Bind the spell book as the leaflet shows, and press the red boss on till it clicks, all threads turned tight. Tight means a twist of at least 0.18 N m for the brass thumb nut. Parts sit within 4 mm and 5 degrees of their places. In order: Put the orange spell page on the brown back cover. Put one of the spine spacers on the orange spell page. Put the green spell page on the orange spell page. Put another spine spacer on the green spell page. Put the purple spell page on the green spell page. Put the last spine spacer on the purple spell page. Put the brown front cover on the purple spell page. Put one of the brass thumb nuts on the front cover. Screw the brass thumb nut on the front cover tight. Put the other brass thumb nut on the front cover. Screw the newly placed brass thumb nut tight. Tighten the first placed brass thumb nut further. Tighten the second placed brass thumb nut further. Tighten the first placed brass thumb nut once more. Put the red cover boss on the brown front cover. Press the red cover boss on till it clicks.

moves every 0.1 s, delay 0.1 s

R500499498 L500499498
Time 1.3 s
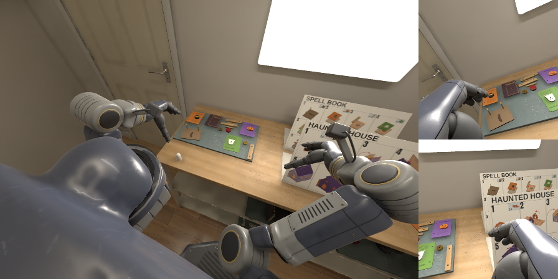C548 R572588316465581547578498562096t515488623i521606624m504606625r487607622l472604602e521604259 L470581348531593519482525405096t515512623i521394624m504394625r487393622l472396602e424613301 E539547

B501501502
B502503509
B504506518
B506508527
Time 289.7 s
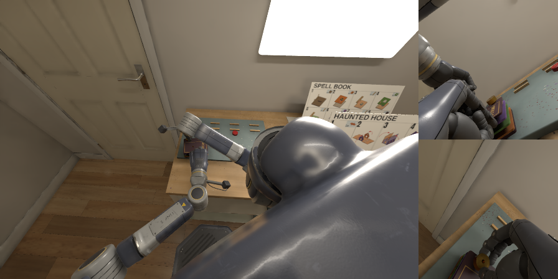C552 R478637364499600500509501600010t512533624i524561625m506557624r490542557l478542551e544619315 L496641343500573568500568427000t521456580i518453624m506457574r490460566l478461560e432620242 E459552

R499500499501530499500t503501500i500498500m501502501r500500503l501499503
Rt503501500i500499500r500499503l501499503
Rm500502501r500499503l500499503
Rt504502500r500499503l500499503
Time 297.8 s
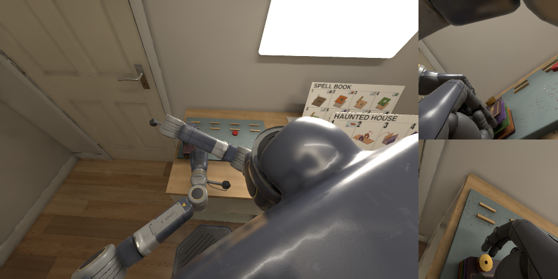C552 R476638363500600500534500594034t515522624i524572626m507572625r490540566l479539560e537617319 L496641343500573568500568427000t521456580i518453624m506457574r490460566l478461560e432620241 E459552

R499498499
R500498499500489500500e510499501
R501499498500469500500
R501499499500455500500e539503486
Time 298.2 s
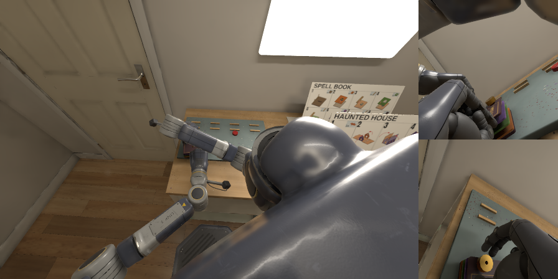C552 R476637363500600500521500598035t515522624i523572626m506572625r490540566l479539560e543618317 L496641342500573568500568427000t521456580i518453624m506457574r490460566l478461560e432620241 E459552

R501499499500450500500
R501499499500450500500e538495491
R500499499500450501500
R500499499500450501500
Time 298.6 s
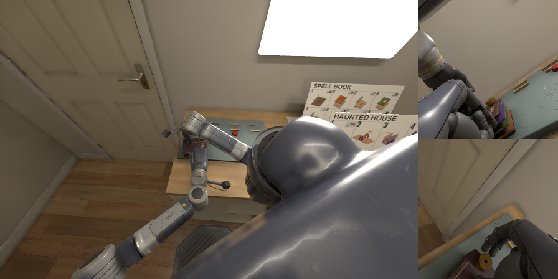C552 R476638363501600499450501586035t515522624i523572626m506572625r490540566l479539560e558616313 L496642343500573568500568427000t521456580i518453624m506457574r490460566l478461560e432621241 E459552

R501499500500450501500
R501499500500450501500
R501499501500450501500
R500499501500450500500
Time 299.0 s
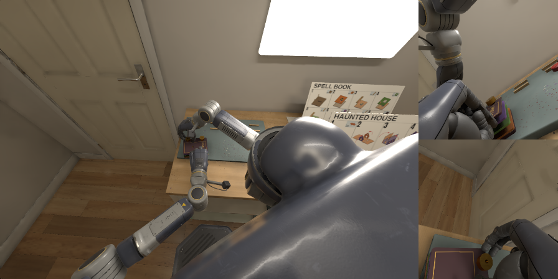C552 R477638363501600500404501528035t515522624i524573626m506572625r490540566l479539560e565606321 L496642343500573568500568427000t521456580i518453624m506457574r490460566l478461560e432621241 E459552

R500499501500450500500
R499499500500449501500e477474533
R499499499500449501500
R500499499500450500500
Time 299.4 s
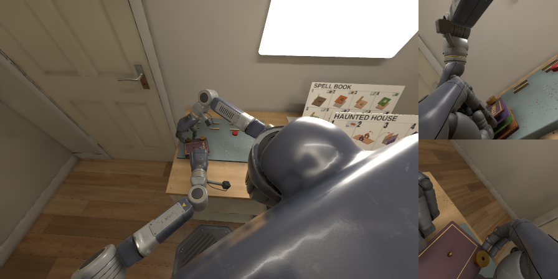C552 R477638364500600500411500454036t515522624i523574626m506572625r490540566l479539560e556595334 L496642342500573568500568427000t521456580i518453624m506457574r490460566l478461560e432621241 E459552

R499498499500450500500
R499498499500461500500e465479518
R500499499500481500500
R501499499
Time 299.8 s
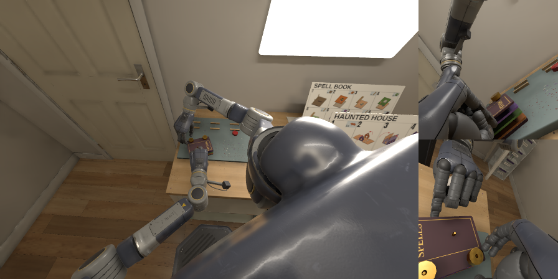C552 R477637364500600500455500411035t515522624i523572626m506572625r490540566l479539560e543588342 L496642342500573568500568427000t521456580i518453624m506457574r490460566l478461560e432621241 E459552

hold
hold
hold
hold
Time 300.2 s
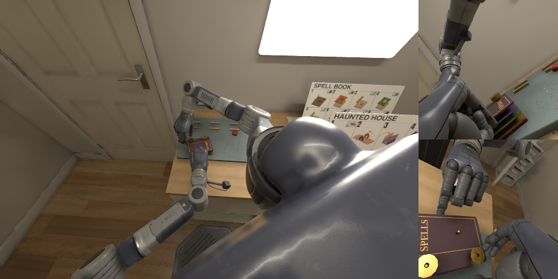C552 R477637364500600500456500410035t515522624i523572626m506572625r490540566l479539560e543588342 L496641342500573568500568427000t521456580i518453624m506457574r490460566l478461560e432621241 E459552

R499499499
hold
hold
hold
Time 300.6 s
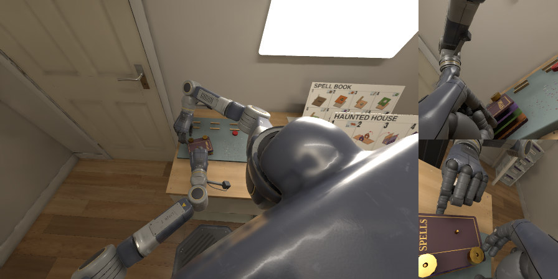C552 R476637364500600500456500410035t515522624i523572626m506572625r490540566l479539560e543588342 L496641342500573568500568427000t521456580i518453624m506457574r490460566l478461560e432621241 E459552

R499499492t500505500i500494500m500495500
R498500487
R499500490t500505500i500494500m500495500
Rt500504500i500494500m500495500
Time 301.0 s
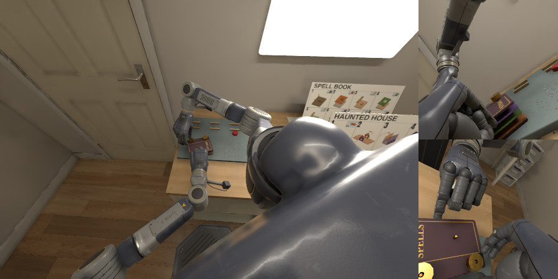C552 R476637361500600500456500410025t515526624i523566626m506567625r490540566l479539560e544589341 L496641342500573568500568427000t521456580i518453624m506457574r490460566l478461560e432621241 E459552

R500500498t500504500m500495500
R500500498500503500500t500504500
R500499498500521500500t501503499i500498499m500499499
R501500498500540500500t501508498i500496499m500496499r500500498l500500498e534518482
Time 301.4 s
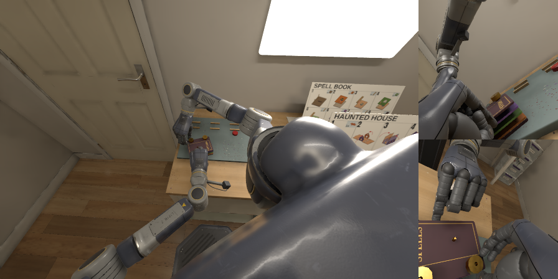C552 R476637361500600500445500417017t514529624i524562626m506562625r490540566l479539560e548591340 L496642342500573568500568427000t521456580i518453624m506457574r490460566l478461560e432621241 E459552

R502500498500549500500t502514496i499494498m500494498r500500497l500500497
R502499497500550500500t502501500i500499500m500500501r499500500l500499500
R501500496500550500500t503497502i500503501r500500502l500500501e531523469
R500500496500551500500t504492503
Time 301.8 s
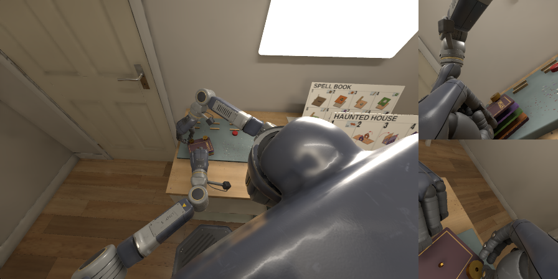C552 R476638361501600500403501476008t510536622i523559625m506560625r490540565l478539559e562601328 L497642342500573568499568427000t521456580i518454624m506457574r490460566l478461560e432621241 E459552

R500500496500551500500t507493503r500500501 Li499498501
R500500495500550501500t509494502
R499500495500550501500t511495502 Li499496501
R498500496500551500500t510497501 Li499495502
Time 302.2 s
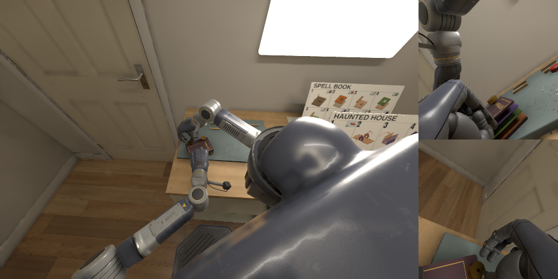C552 R476637361500600500413500549016t513530625i523561626m506562626r490540566l478539559e565610316 L496641342500573568500568427000t521456580i518456623m506457574r490460566l478461560e431621241 E459552

R498500497500551500500t508499500
R498500498501551500500t502502499e469517494 Li500499501
R498500498501551500500t498503499
R498500498501551500500t497503499e459505511
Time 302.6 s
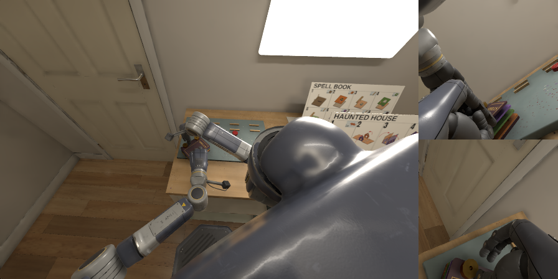C552 R476638360500600499471500596017t517530625i523561626m506562626r490540566l478539559e552618313 L496642343500573568500568427000t521456580i517453624m506457574r490460566l478461560e432620241 E459552

R499500498500551499500
R499499498501547499500
R498499498501529499500
R499499498501511499500
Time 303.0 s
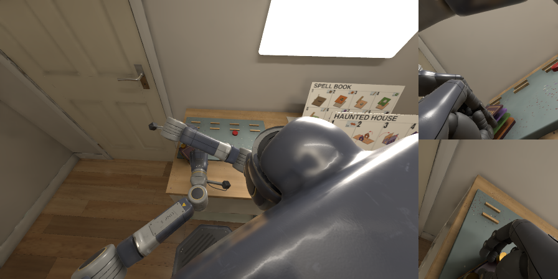C552 R475637360500600500532500595014t514532624i523561626m506562626r490540566l478539559e537618318 L496641343500573568500568427000t521456580i518454624m506457574r490460566l478461560e432620241 E459552

hold
R500499499500500500500
R500499499
R500498499t501495501i500505500m500504500
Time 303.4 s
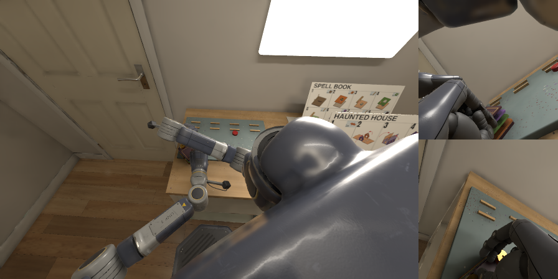C552 R475637360500600500534500594015t515532624i523561626m506562626r490540566l479539559e536618318 L496641342500573568500568427000t521456580i518454624m506457574r490460566l478461560e432620241 E459552

R500493499t501487501i500512500m500511500
R500487499t501486500e498493509
R499486497500496500500t501488500m500508500
R497489494500491500500t501491499
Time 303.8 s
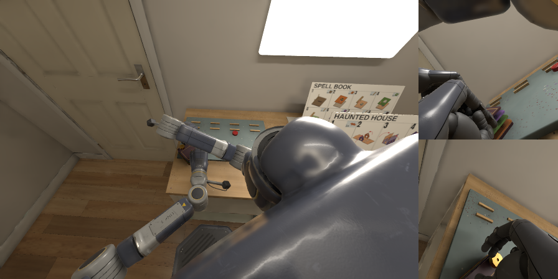C552 R475633360500600500532500595038t515520624i523573626m506572626r490540566l479539559e536616321 L496641342500573568500568427000t521456580i518454624m506457574r490460566l478461560e432620241 E459552

R496494491500487500500t500498500
R496497489500485500500t499502500
R495498489500484500500
R494499489500483500500t500503500
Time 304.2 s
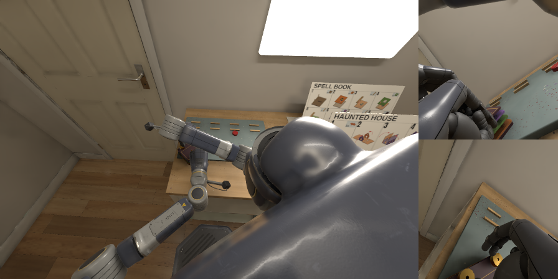C552 R473632356500600500511500599040t515518624i523573626m506574626r490540566l479539559e539617319 L496642342500573568500568427000t521456580i518454624m506457574r490460566l478461560e432620241 E459552

R494500489500483500500t500502500
R495500489500484500500e511501497
R497500491500487500500e510500498
R498501494500491500500e507500498
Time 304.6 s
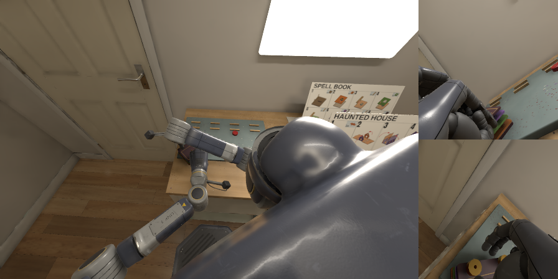C552 R471632352500600500487500599038t515520624i523573626m506574626r490540566l479539559e543617317 L496642343500573568500568427000t521456580i518454624m506457574r490460566l478461560e432620241 E459552

R498501496500495500500
hold
R500499499
hold
hold
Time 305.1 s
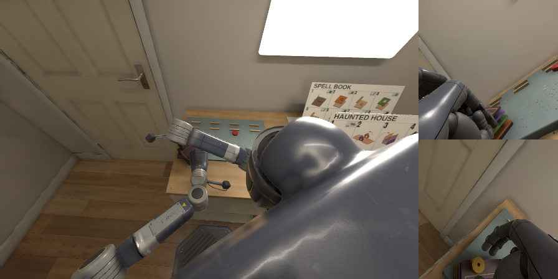C552 R471632352500600500483500598038t515520624i523573626m506574626r490540566l479539559e544617317 L496642343500573568500568427000t521456580i518454624m506457574r490460566l478461560e432620241 E459552

hold
hold
R501499499
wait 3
R498502497
R497505495
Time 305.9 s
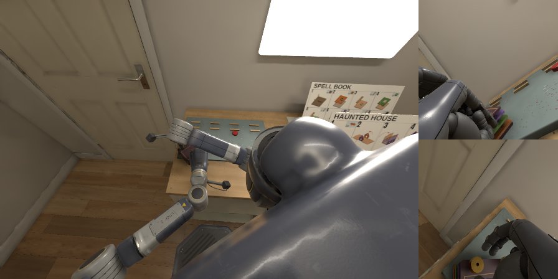C552 R471632352500600500483500599038t515520624i523573626m506574626r490540566l479539559e544618317 L496642343500573568500568427000t521456580i518454624m506457574r490460566l478461560e432620241 E459552

R498508496
R499509498
R500507499
R500505499
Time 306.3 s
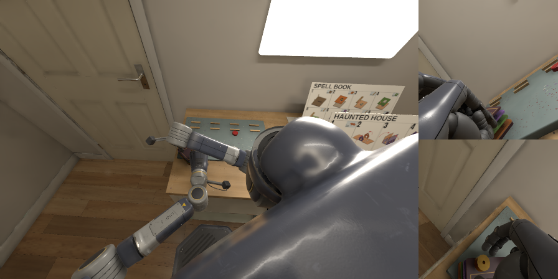C552 R470636351500600500483500599038t515520624i523573626m506574626r490540566l479539559e545619315 L496642343500573568500568427000t521456580i518454624m506457574r490460566l478461560e432620241 E459552

hold
hold
hold
Rt500508500i500491500m500491500
Rt500502500i500498500m500498500
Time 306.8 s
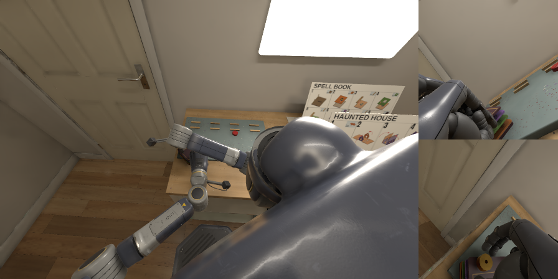C552 R470637351500600500483500599038t515520624i523573626m506574626r490540566l479539559e545619314 L496642343500573568500568427000t521456580i518454624m506457574r490460566l478461560e432620241 E459552

Rt500508499i500496499m500496499r500500498l500500499
R500500498t500504500i500494500m500494500r500501500l501500500
Ri500495500m500495500r500501500
Rt500503500i500496500m500495500r500500501l500500501
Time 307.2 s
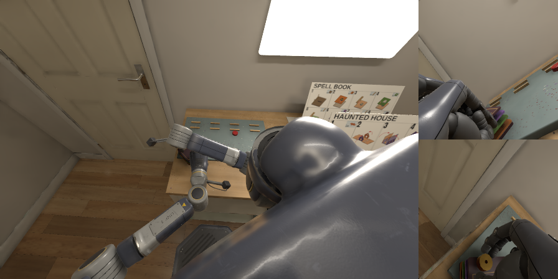C552 R470637351500600500483500599023t515528624i524566626m506566626r490540566l479539559e545619314 L496642343500573568500568427000t521456580i518454624m506457574r490460566l478461560e432620241 E459552

R500499499t499500500m500499499
Rt500506498i500496498m500496498r500500499l500500499
Rt501512496i499493498m499493497r500500497l500500497
Rt502516495i499491498m499492497l501500497
Ri499492498r500500497
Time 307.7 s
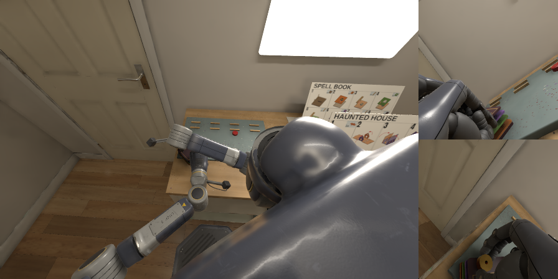C552 R470637351500600500483500598018t515530624i524563625m506563625r490540564l479540557e545619314 L496642342500573568500568427000t521456580i518454624m506457574r490460566l478461560e432621241 E459552

Ri499492498r500500497l501501498
Rl500500498
Rr500500497l500500498
Rr500500497l500500498
hold
R500499500500501500500r500501497l500501498
